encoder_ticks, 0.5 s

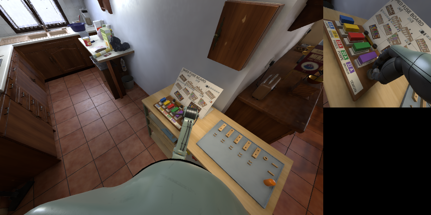R joints 2 13 110 1 -86 -1, 638 5 889, 0 0 -100, 100 -1 0, 12, tips 20 41 149, 31 71 150, 8 72 149, -14 52 67. Torso joints 638. Base. Camera 103 24 1614, 62 21 -76, 32 -95 0
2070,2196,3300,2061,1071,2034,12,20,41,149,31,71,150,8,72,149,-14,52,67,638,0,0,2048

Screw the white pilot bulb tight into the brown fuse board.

1950,2226,3254,1751,980,2480,0,21,54,145,30,64,148,8,67,147,-14,52,67,637,0,0,2048
